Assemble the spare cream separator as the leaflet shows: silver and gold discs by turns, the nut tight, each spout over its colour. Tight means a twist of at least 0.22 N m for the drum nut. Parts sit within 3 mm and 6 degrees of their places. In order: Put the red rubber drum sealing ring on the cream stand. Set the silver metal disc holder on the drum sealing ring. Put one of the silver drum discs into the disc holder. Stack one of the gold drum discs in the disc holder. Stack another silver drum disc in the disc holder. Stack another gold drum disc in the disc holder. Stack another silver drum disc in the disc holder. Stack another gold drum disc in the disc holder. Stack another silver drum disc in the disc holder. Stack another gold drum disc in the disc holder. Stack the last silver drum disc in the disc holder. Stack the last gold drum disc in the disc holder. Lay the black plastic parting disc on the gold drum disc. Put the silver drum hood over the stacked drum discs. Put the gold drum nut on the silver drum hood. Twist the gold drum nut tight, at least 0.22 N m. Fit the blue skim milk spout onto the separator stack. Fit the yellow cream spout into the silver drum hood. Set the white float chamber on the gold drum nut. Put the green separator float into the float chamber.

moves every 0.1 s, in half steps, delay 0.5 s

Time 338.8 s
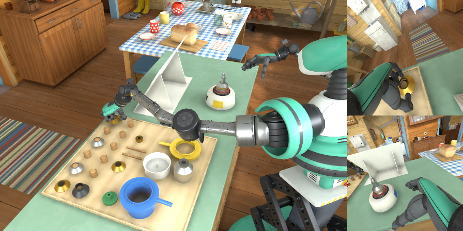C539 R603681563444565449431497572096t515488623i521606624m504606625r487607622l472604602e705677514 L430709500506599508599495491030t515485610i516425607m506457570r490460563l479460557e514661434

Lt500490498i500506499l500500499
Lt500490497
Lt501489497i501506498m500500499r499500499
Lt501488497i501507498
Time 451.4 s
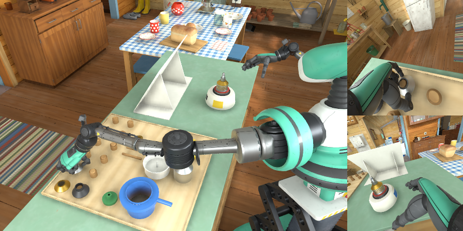C539 R603681563444565449431497572096t515488623i521606624m504606625r487607622l472604602e696674506 L404710427501599513590494542031t515485610i516423609m506456563r490458556l478458551e505653396

L500492498t503479491i502515494r500499500
L500500500i501509497
L498498500t501492497i500506499
L500494500t500496498i500503500
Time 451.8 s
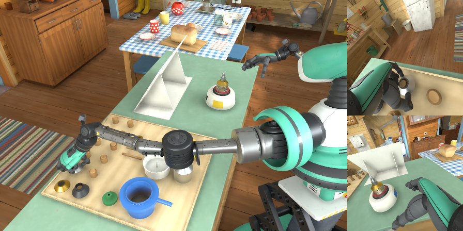C539 R603681563444565449431497572096t515488623i521606624m504606625r487607622l472604602e696674506 L404710427501599513590493542030t515484610i517424609m506455563r490458556l478458551e505652396

L500490500t500499499i500501501
L500484500t500501499i499500500
L500482500t500498500i500503500
L500482498m500500502r500501501l501500501
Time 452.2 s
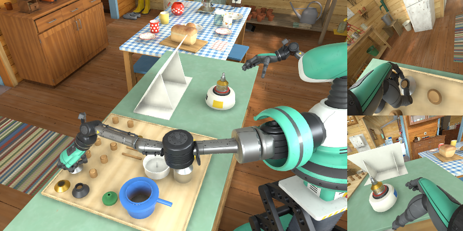C539 R603681563444565449431497572096t515488623i521606624m504606625r487607622l472604602e696674505 L404708427501599513590494542014t517473606i517432606m506455563r490457556l478458551e505652396

L500484498t500499501m500500503r500501503l501501503
L500488500m500501504r500501504
L500492500i501501499m500501504r500501504l500501503
Lt500499500i500501499m500501504r500501503l500501503
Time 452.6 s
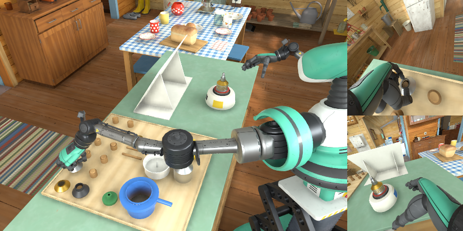C539 R602681563444565449431497572096t515488623i521606624m504606625r487607622l472604602e696674506 L404705427501599513590493542014t518473605i517432608m506455563r490457556l478458551e505651396

Lt500500499m500500504r500501503
Ll501501502
Lt500499499m500500502r500500502l501500502
Lt500495498i501505498r500500501l501500501
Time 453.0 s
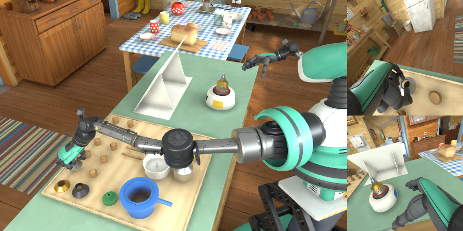C539 R603681563444565449431497572096t515488623i521606624m504606625r487607622l472604602e696674506 L404703427501599513590493542014t517473606i517433608m506456566r490458559l479459553e505650395

Lt501490497i502509496m500500498r500499498l500499498
Lt501487496i502512495m500500497r500500497
Lt501487495m500500497
Li502513495m500500497r500500497l500499498
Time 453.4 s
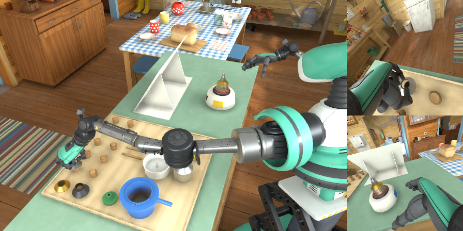C539 R603681563444565449431497572096t515488623i521606624m504606625r487607622l472604602e696674506 L404702427501599513590493542014t517474606i517433608m506457571r490459563l479461557e505650395

Lm500500497l500499498
Lt501487494m500500497r500499497l500499498
Li502513494m500500497r500499497l500499498
hold
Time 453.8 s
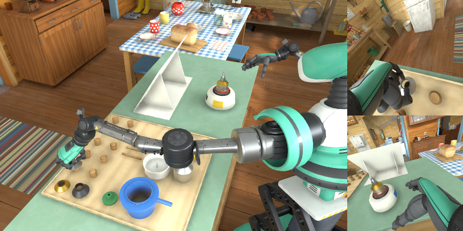C539 R603681563444565449431497572096t515488623i521606624m504606625r487607622l472604602e696674506 L404702427501599513590493542013t518473606i517433608m506457569r490459561l479460555e505650395

hold
L502498500m500499499r500499499l500500499
L502496500
L500492500
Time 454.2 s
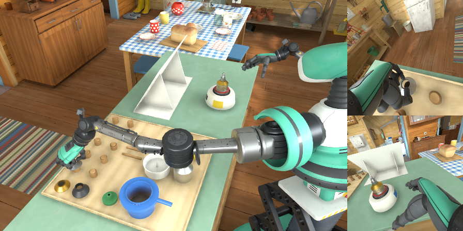C539 R603681563444565449431497572096t515488623i521606624m504606625r487607622l472604602e696674506 L404703427501599513590493542013t518473606i517433609m506457565r490458558l478459553e505650395

L500490500
L500488500
L500486500
L500482500
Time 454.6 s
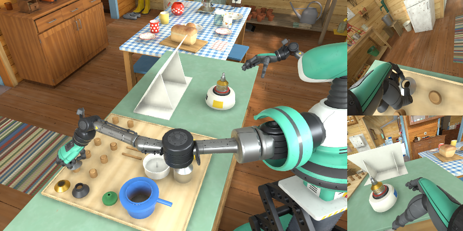C539 R603681563444565449431497572096t515488623i521606624m504606625r487607622l472604602e696674506 L404702427501599513590493542013t518473606i517433608m506456564r490457556l478458551e505650395

L502482500
L500484500
L500490500
L500494500
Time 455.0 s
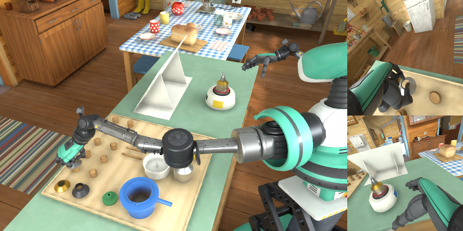C539 R603681563444565449431497572096t515488623i521606624m504606625r487607622l472604602e696674506 L404700427501599513590494542014t518473606i517433608m506456563r490457556l478458551e505650395

hold
hold
hold
L510494505500504500500
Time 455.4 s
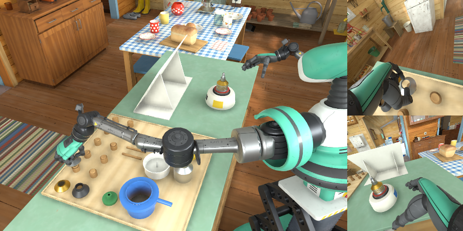C539 R603681563444565449431497572096t515488623i521606624m504606625r487607622l472604602e696674506 L404697427501599514590493542014t518473606i517433608m506456563r490457556l478458551e505649395

L521488515500506500500
L536486526502512502500
L549486537502516502500
L563486546502522500500
L574484555504526500500
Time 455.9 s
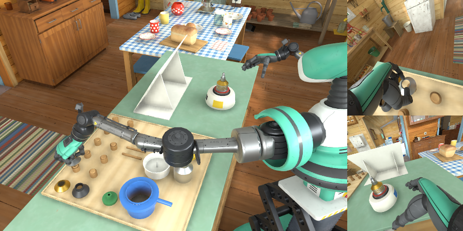C539 R603681563444565449431497572096t515488623i521606624m504606625r487607622l472604602e696674506 L404697427501599513590493542014t518473606i517433608m506456563r490457556l478458551e505649395

L582482561504530500500
L589482566504532500500
L591480568504532498500
L591480568504532498500
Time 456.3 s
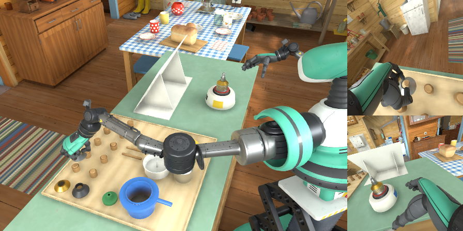C539 R602681563444565449431497572096t515488623i521606624m504606625r487607622l472604602e696674506 L411694432500599514593495535014t518473606i517433608m506456563r490457556l478458551e506647386

L589480568504532500500
L589480568504532500500
L591482570504532498500e500506496
L591482568504532498500
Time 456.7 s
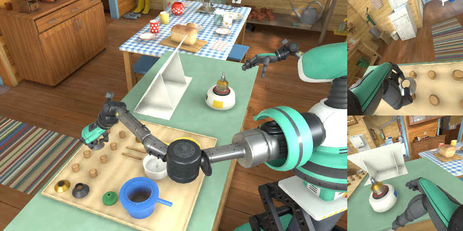C539 R603681563444565449431497572096t515488623i521606624m504606625r487607622l472604602e696674506 L427691444502599515599495516014t518473606i517433608m506456563r490457556l478458551e508644376

L589480570506532498500
L589482568504532498500
L589480568504532498500
L589480568504532498500t499487494m500499499
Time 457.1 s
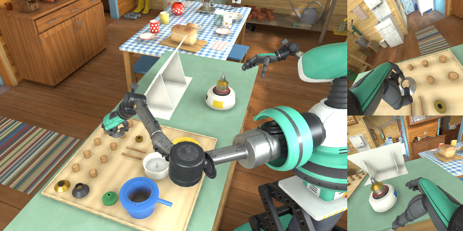C539 R603681563444565449431497572096t515488623i521606624m504606625r487607622l472604602e696674506 L446687458505598517600496494014t518473606i517433608m506456563r490457556l478458551e510642373

L589480568504532498500
L589482568504532498500
L589482568506530498500
L589482568504532498500t501489495i502511495
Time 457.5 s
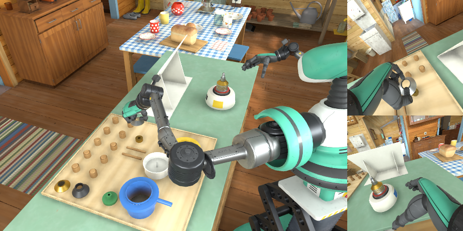C539 R603681563444565449431497572096t515488623i521606624m504606625r487607622l472604602e696674506 L465683472510598518596495471014t518473606i517433608m506456563r490457556l478458551e509643374

L589482568504532498500t500492496i501507497
L587480568504532498500t500494497i501506498
L589480568504530498500e492504561
L589480568504530498500
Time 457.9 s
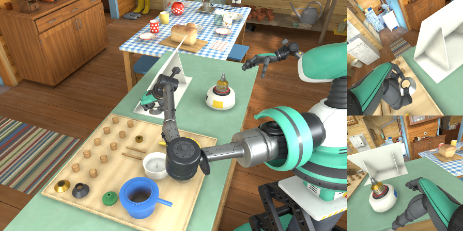C539 R603681563444565449431497572096t515488623i521606624m504606625r487607622l472604602e696674506 L483679485515597517587495451014t517473606i517433609m506455562r490457556l478458551e507645380

L589480568504530498500
L589484568504532496500t500493497i501507497
L587482568504532496500t500494498i501506497
L589482568504532498500
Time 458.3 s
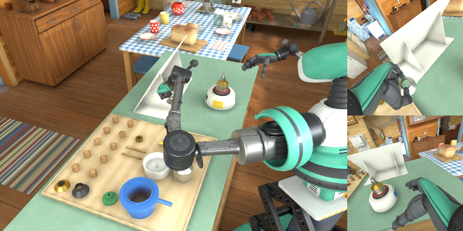C539 R603681563444565449431497572096t515488623i521606624m504606625r487607622l472604602e696674506 L502676499520597515573496432014t517473606i517432609m506455562r490457556l478458551e505647391

L589480568504530498500e515500579
L589482568504530496500e521496581
L589482568504530496500t501493497i502508497
L589482566504530496500t501491496i502509496
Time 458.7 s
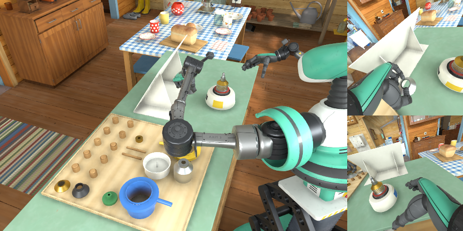C539 R603681563444565449431497572096t515488623i521606624m504606625r487607622l472604602e696674506 L521672513524596512557496418014t517472606i517432609m506455562r490457556l478458551e505648406

L589482566502530498500t501490496i502510496
L582484565500528498500t501489496i501511495
L559504548492520495500t501488495i502513494
L530526526482510495500t501487495
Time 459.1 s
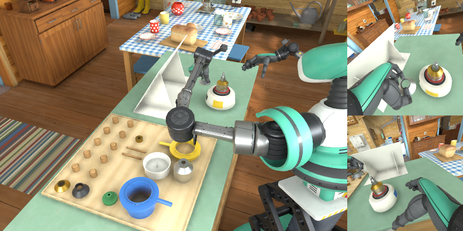C539 R603681563444565449431497572096t515488623i521606624m504606625r487607622l472604602e696674506 L539668527529595508537497407014t517472606i517432609m506455562r490457556l478458551e508649423

L509538509478504495500
L500536504478500497500t501491497i501510496
L498532502482500497500t500494497i500506497
L500524500486500499500e511494513
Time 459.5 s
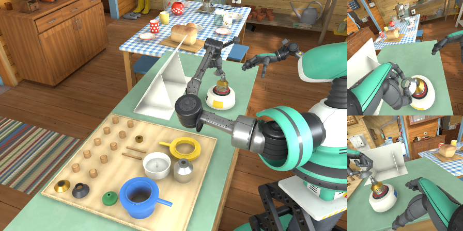C539 R603681563444565449431497572096t515488623i521606624m504606625r487607622l472604602e696673505 L557665540532595502516496401014t517472606i517432609m506455562r490457556l478458551e517648441

L500516500490500499500
L498508500494498500500t501494498
hold
L500500500498500500500
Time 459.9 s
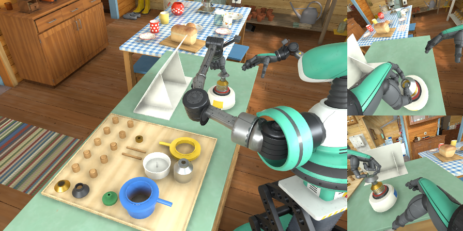C539 R602681563444565449431497572096t515488623i521606624m504606625r487607622l472604602e696673505 L561671544535593486510482402014t517472606i518432609m506455562r490457556l478458551e523649449

hold
hold
hold
L502498498508500501500
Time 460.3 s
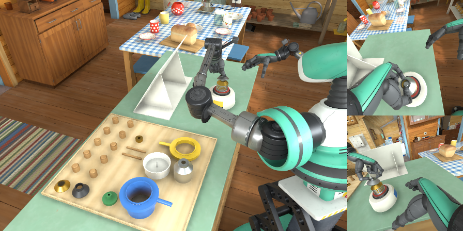C539 R603681563444565449431497572096t515488623i521606624m504606625r487607622l472604602e696674506 L561675544536591479510474404014t517472606i517432609m506455562r490457556l478458551e525648451

L504498496512500503500
L504500496510500501500
L502502498
L502504498
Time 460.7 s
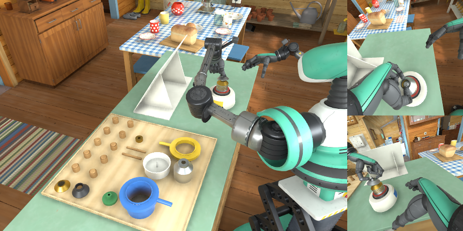C539 R603681563444565449431497572096t515488623i521606624m504606625r487607622l472604602e696674506 L561675544536591478510473404014t518472606i517432609m506455562r490457556l478458551e525648451

L500506498
L500506498502500500500
L500504496506500502500
L500502496512500501500
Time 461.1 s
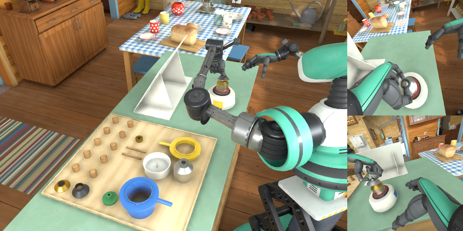C539 R603681563444565449431497572096t515488623i521606624m504606625r487607622l472604602e696674506 L562675543534592483511479403014t518472606i517432609m506455562r490457556l478458551e523649449

L502502496518500503500
L502504496520500503500
L502504496520500503500
L500504496518500501500
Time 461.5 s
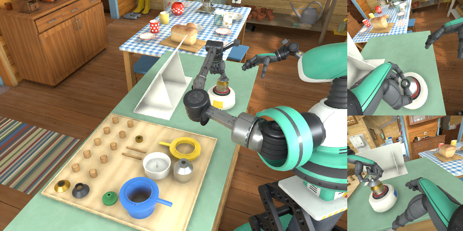C539 R603681563444565449431497572096t515488623i521606624m504606625r487607622l472604602e696674506 L562676543535592484511479403014t518472606i517432609m506455562r490457556l478458551e523650449

L500504496516500501500
L502506498512502501500
L502506498508502501500
L502504498504500500500
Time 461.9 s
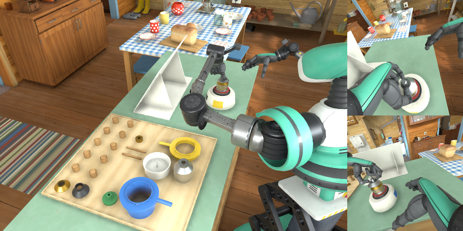C539 R603681563444565449431497572096t515488623i521606624m504606625r487607622l472604602e696674506 L562677543533594495511491401014t518472606i517432609m506455562r490457556l478458551e519652444

hold
hold
L500500500500500498500i501508497
L500502500t500494498
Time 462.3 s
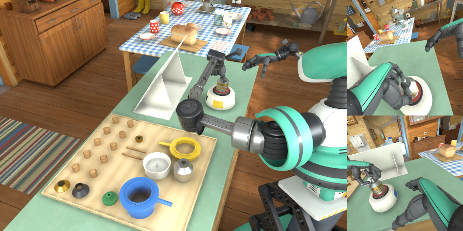C539 R603681563444565449431497572096t515488623i521606624m504606625r487607622l472604602e696674506 L562678543532595506511502401014t518472606i517432609m506455562r490457556l478458551e516654440

L500502500500500498500t500493497i502509496
L500502498502500498500
hold
Li501509497
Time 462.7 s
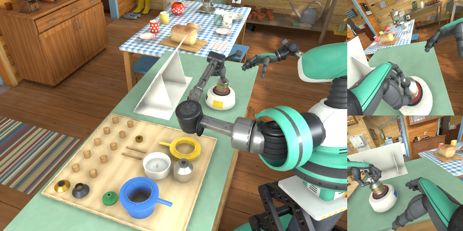C539 R602681563444565449431497572096t515488623i521606624m504606625r487607622l472604602e696674506 L562679543532594507511504401014t518472606i517432609m506455562r490457556l478458551e516655439

hold
hold
Lt500496499i501504498
Lt500501500i501500500
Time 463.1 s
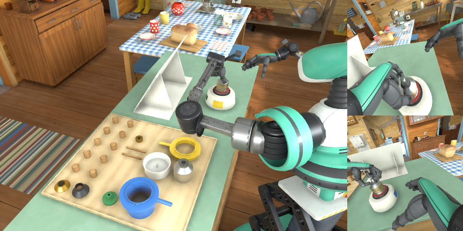C539 R603681563444565449431497572096t515488623i521606624m504606625r487607622l472604602e696674506 L562679543534594507511504401014t517472606i517432609m506455562r490457556l478458551e516655438

Li500499500
Lt500502500i500498500
L500498500t500503500i500497499
Lt499507501i499494499m500501504r500502502l500501501
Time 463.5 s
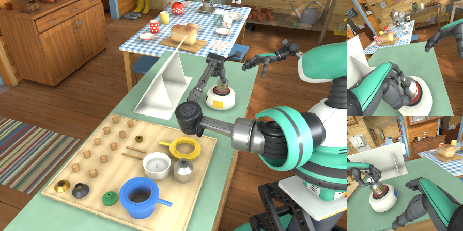C539 R603681563444565449431497572096t515488623i521606624m504606625r487607622l472604602e696674506 L562679543534594508511504401014t517472606i517432609m506455562r490457556l478458551e516656438

Lt498509501i499493499m500501506r500503504l501502505
Lr500502506l501501503
Lt500504500m500500506l501501505
Lm500500505r500500502l501501504
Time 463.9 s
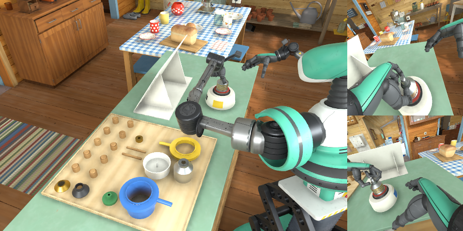C539 R603681563444565449431497572096t515488623i521606624m504606625r487607622l472604602e696674506 L562679543534594508511504401015t517473606i517431609m506455562r490457556l478458551e516656438

Lm500501505r500500502
Lr500500502l500500502
L500490500r500500502l500500502
L500470500r500500502
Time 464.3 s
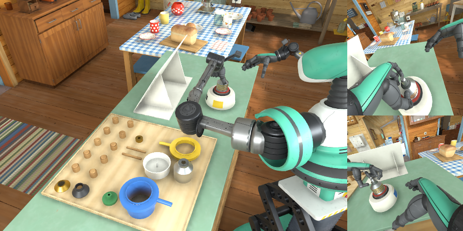C539 R603681563444565449431497572096t515488623i521606624m504606625r487607622l472604602e696674506 L562679543534594508511504401027t516482607i516424608m506456568r490460560l478460554e516656438

L494452494500498500500r500500502
L483442483500494500500
L462456464498486500500e478476465
L436482442498478500500
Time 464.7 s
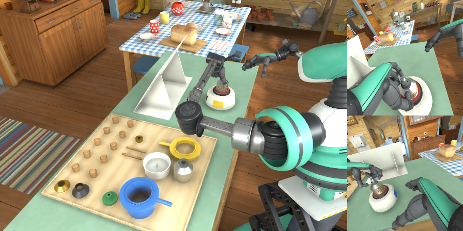C539 R603681563444565449431497572096t515488623i521606624m504606625r487607622l472604602e696674506 L562679543534594508511504401028t517483607i516423608m506457574r490460563l479461558e516656438

L419508427498472502500
L413516424498470502500
L415518423498470502500
L415518425498470502500
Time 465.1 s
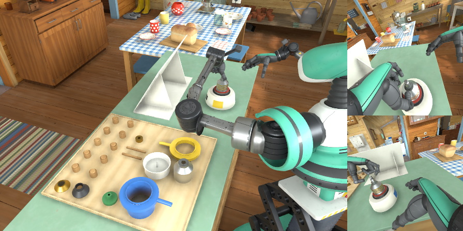C539 R603681563444565449431497572096t515488623i521606624m504606625r487607622l472604602e696674506 L560671542534594508513504401028t517483607i516423608m506457574r490460566l479461560e515653438

L415518425496470502500
L415516425496470502500
L415516423498470502500
L415516423498470500500
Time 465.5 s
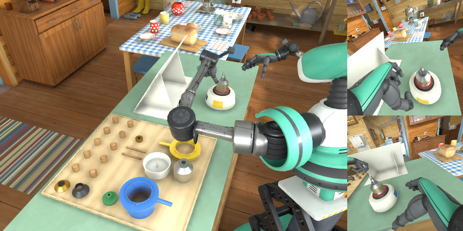C539 R602681563444565449431497572096t515488623i521606624m504606625r487607622l472604602e696674506 L545671529531594514531504405028t517483607i516423608m506457574r490460566l479461560e508651422

L415516423496470500500
L415516425496470502500
L415516425496470502500
L415516425498470502500
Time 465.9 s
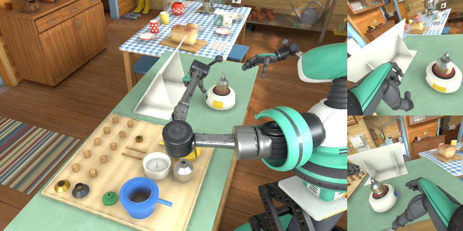C539 R603681563444565449431497572096t515488623i521606624m504606625r487607622l472604602e696674506 L527674514526595519551503414028t517483607i516423608m506457574r490460566l479461560e505650403

L417516425498470500500
L417518425496470500500
L415518425496470500500e523486448
L415516425496470502500e521492457
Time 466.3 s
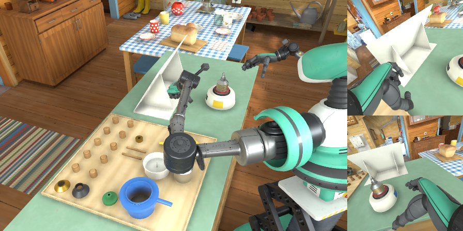C539 R603681563444565449431497572096t515488623i521606624m504606625r487607622l472604602e696674506 L509678499521595523568503427028t517483607i516423608m506457574r490460566l479461560e506646385

L415514425498470502500
L415518425498470500500
L415518425496470500500
L415516427496470500500
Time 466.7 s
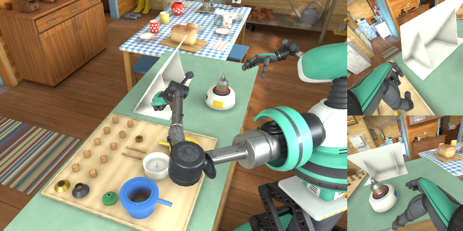C539 R603681563444565449431497572096t515488623i521606624m504606625r487607622l472604602e696674506 L492681484515596525582502443028t517483607i516423608m506457574r490460566l479461560e510641372

L415516425496470502500
L417516425498470502500
L417516425498468500500e505502492
L415516425498468500500
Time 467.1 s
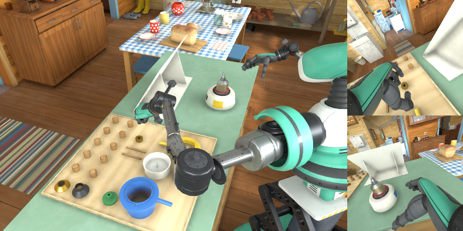C539 R603681563444565449431497572096t515488623i521606624m504606625r487607622l472604602e696673505 L473685469509596527592501462028t517483607i516423608m506457574r490460566l479461560e515639363

L415516427496470500500
L415516427496470500500
L417516427498470500500
L415518425498468500500
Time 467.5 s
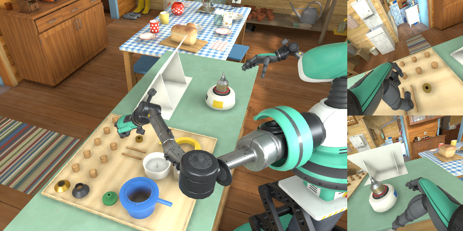C539 R603681563444565449431497572096t515488623i521606624m504606625r487607622l472604602e696673505 L455689454504596526598501482028t516483607i516423608m506457574r490460566l479461560e517637360

L415516425498468500500
L415516427496470500500
L415516427496470500500
L415516427496470500500
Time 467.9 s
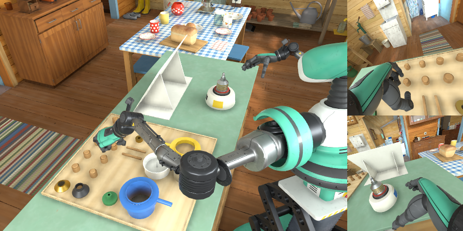C539 R603681563444565449431497572096t515488623i521606624m504606625r487607622l472604602e696674505 L437692439499597525600500504028t516483607i516423608m506457574r490460566l479461560e516638361

L419516429498470502500
L424514435498472502500
L441518450498478500500
L466524474498488500500
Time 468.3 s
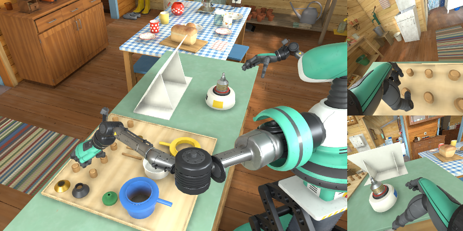C539 R603681563444565449431497572096t515488623i521606624m504606625r487607622l472604602e696674505 L422695425495597523597499523028t516483607i516423608m506457574r490460566l479461560e513640366

L487520491498494502500
L498510498
L500502500
hold
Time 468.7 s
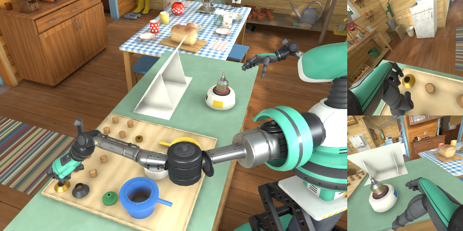C539 R603681563444565449431497572096t515488623i521606624m504606625r487607622l472604602e696674505 L402699409491598520589499545028t516483607i516423608m506457574r490460566l479461560e508645377

hold
hold
hold
hold
